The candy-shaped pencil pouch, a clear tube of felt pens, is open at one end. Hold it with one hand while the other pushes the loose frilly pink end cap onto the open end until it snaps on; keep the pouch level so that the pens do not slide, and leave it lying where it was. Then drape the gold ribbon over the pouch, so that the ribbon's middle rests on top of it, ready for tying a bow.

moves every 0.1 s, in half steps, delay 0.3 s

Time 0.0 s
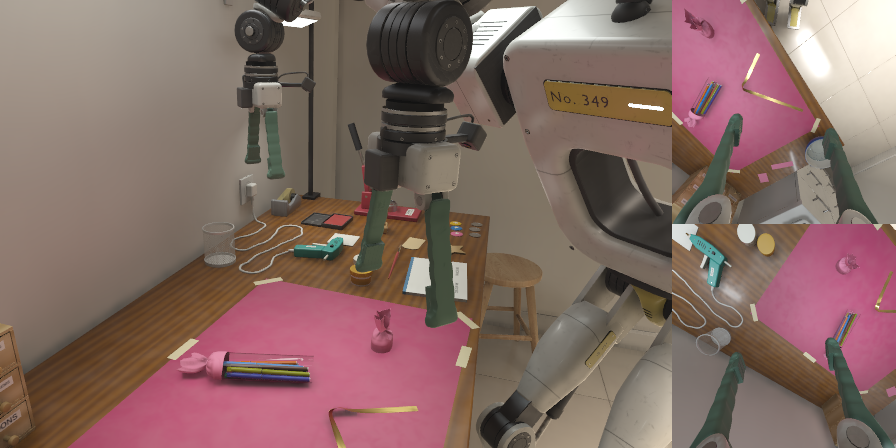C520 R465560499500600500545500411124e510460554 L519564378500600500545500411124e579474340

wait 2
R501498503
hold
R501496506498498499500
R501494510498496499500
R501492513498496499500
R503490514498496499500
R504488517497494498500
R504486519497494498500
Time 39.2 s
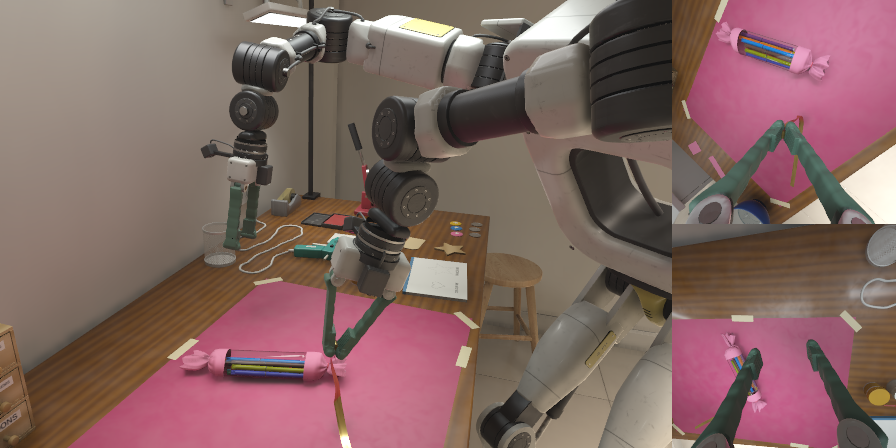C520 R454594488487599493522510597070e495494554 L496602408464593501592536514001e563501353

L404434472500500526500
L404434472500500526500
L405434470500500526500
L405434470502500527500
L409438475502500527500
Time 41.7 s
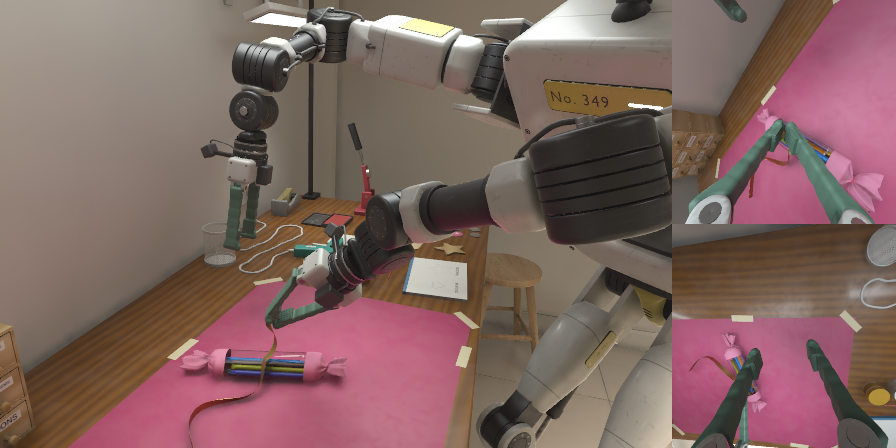C520 R454593488487599493522510597070e495494554 L474615450430567527572565524001e559529367

L498538551504502500500
L499536539
L500534533e510544530
L502530527e516552520
L500526522e515546517
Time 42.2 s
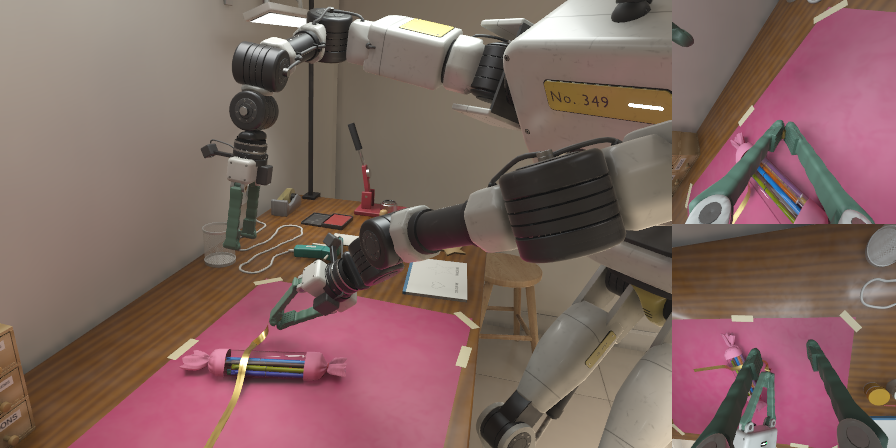C520 R454594488487599493522510597070e495494554 L474626465432566531573564525001e559539380

R500500500 L498516515e509526515
L499512509
L501504506
hold
hold
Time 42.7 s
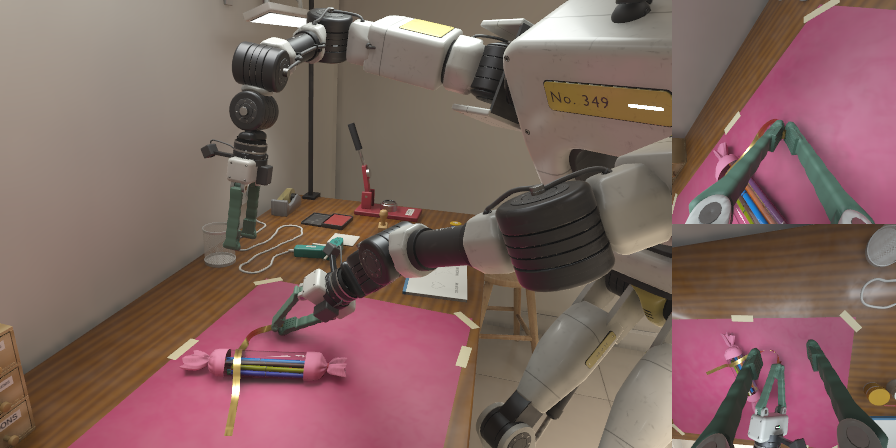C520 R454594488487599493522510597070e495494554 L473632471432566531573564525001e562548385

L498500499
hold
hold
hold
hold
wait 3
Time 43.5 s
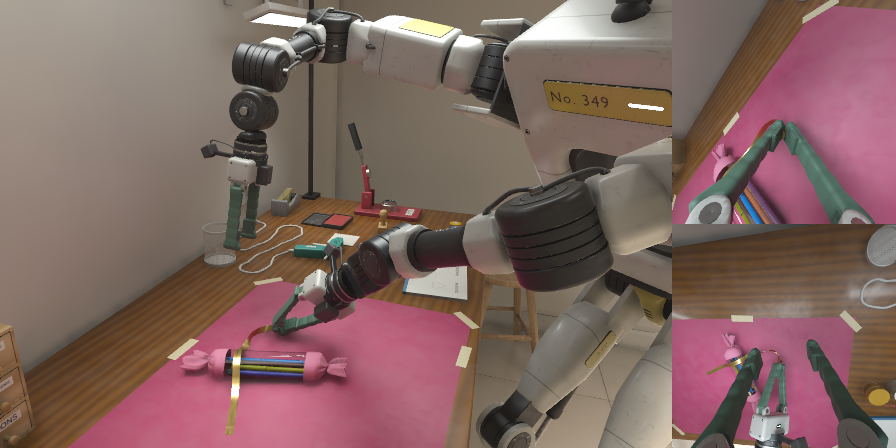C520 R454594488487599493522510597070e496494554 L473632471432566531573564525001e562548385

hold
hold
hold
hold
hold
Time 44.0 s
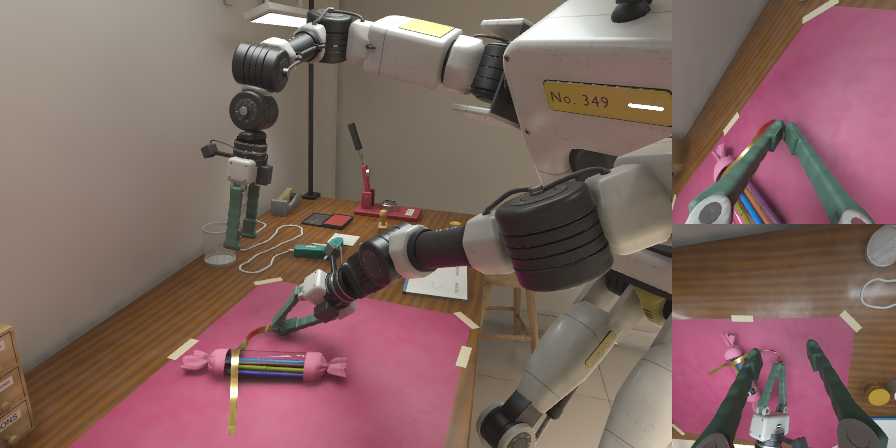C520 R454594488487599493522510597070e496494554 L473632471432566531573564525001e562548385

hold
hold
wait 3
L501490498501500498500
L500478496
L499458490499498497500
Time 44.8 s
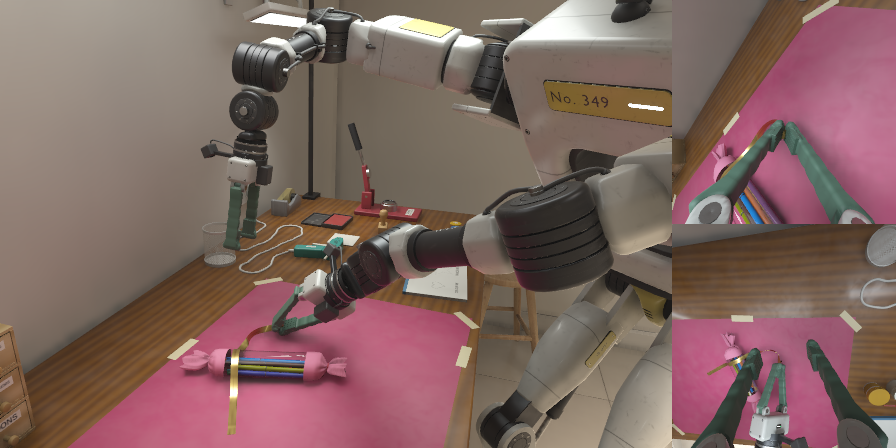C520 R454594488487599493522510597070e495494554 L473632471432566531573564525001e562548385

L502442489500496496500
L501426487500496496500
L501418479500496493500
L502414471499494494500e494464468
L502414459499494494500e498468463
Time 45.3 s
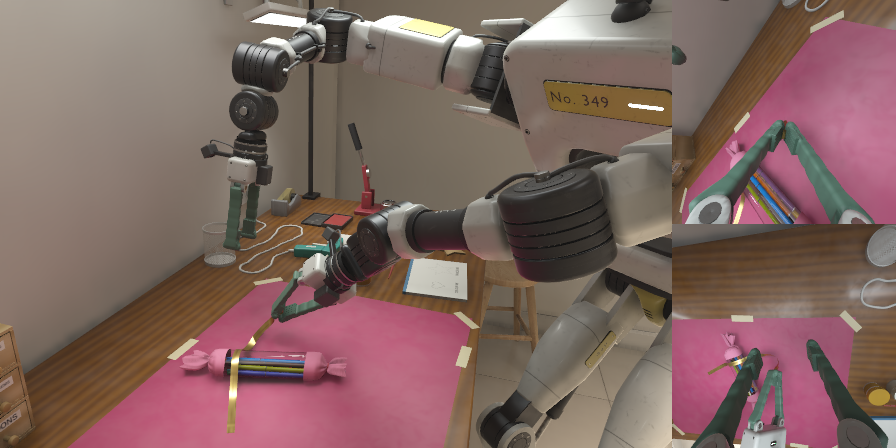C520 R454594488487599493522510597070e496494554 L474620468433567530574562527001e560542380

L502416444496494495500e499462457
L502416430496492495500
L505416425496492495500
L505416425496492495500
L503416424493492496500
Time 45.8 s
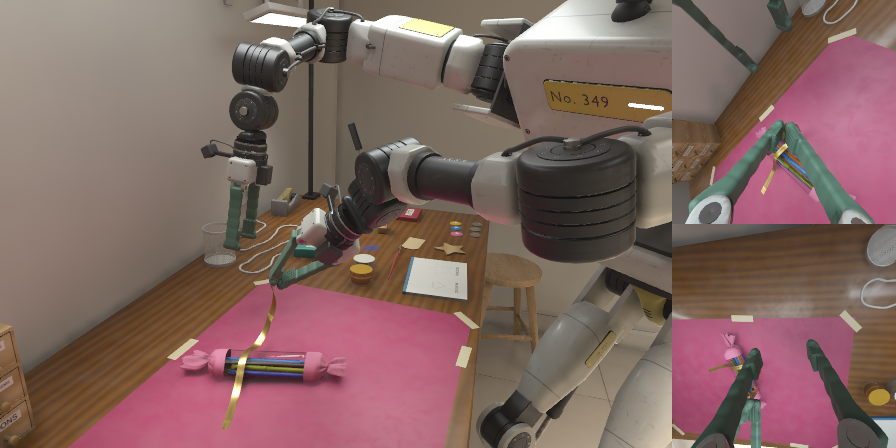C520 R454594488487599493522510597070e495494554 L475597456434571525575559530001e559531369

L504418422493492496500
L504416422496490495500
L506418423496490495500
L506420423494492494500
L504424422493492496500e517426466
